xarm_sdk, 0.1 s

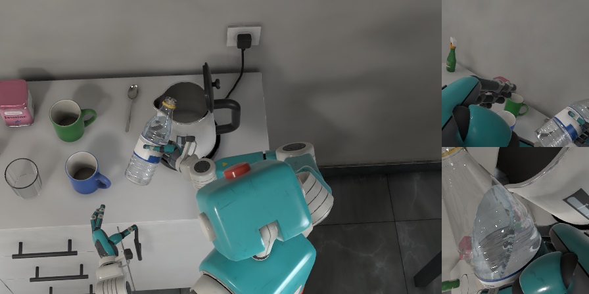R 415 -126 218, 89 44 7, 35 -60 -72, 56, tips 10 0 83, 13 67 82, 2 64 83, -9 65 81, -19 69 67. L 315 71 308, 23 -93 -28, -97 -20 -12, 63, tips 10 8 81, 14 -69 82, 3 -70 83, -8 -70 80, -19 -69 68. Camera -133 352 1745, 25 -34 -91, -75 -65 4
right.set_servo_cartesian([415.1, -126.1, 218.4, -84.5, -43.8, -67.6])
right.set_gripper_position(747)
right.move_thumb(9.7, 0.2, 83.0)
right.move_index(13.2, 67.3, 81.8)
right.move_middle(2.2, 64.4, 83.1)
right.move_ring(-9.3, 64.9, 80.6)
right.move_little(-18.7, 69.0, 66.8)
left.set_servo_cartesian([314.6, 71.1, 307.7, -157.1, -72.1, -100.1])
left.set_gripper_position(850)
left.move_thumb(9.9, 7.6, 81.4)
left.move_index(13.9, -69.4, 82.1)
left.move_middle(2.6, -69.7, 82.7)
left.move_ring(-8.3, -70.3, 80.2)
left.move_little(-18.6, -68.6, 67.6)

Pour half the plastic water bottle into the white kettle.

right.set_servo_cartesian([415.9, -129.0, 223.3, -83.2, -38.4, -68.4])
right.set_gripper_position(546)
right.move_thumb(12.6, 33.0, 79.8)
right.move_index(13.7, 50.5, 84.0)
right.move_middle(2.8, 50.5, 81.8)
right.move_ring(-8.6, 56.2, 81.3)
right.move_little(-18.7, 68.7, 67.6)
left.set_servo_cartesian([314.7, 71.1, 307.6, -157.0, -72.1, -100.2])
